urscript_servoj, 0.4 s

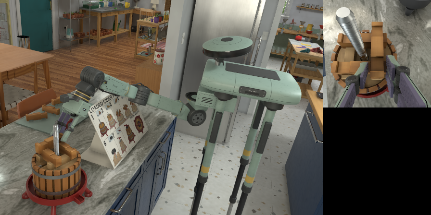R joints -30 109 -70 43 -96 81 8, 668 632 241, 23 55 -81, 92 -38 0, 31. Torso joints 618. Base. Camera 176 1446 808, 15 -90 -41, -97 -22 13
servoj([-0.5188, 1.9025, -1.2243, 0.7548, -1.6741, 1.4182, 0.1323])
rq_move(189)
set_torso([0.618])
set_base([0.000, 0.000, 0.0000])

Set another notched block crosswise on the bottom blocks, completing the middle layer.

servoj([-0.5115, 1.9265, -1.2148, 0.7564, -1.6628, 1.4408, 0.1330])
set_base([0.000, 0.000, 0.0001])
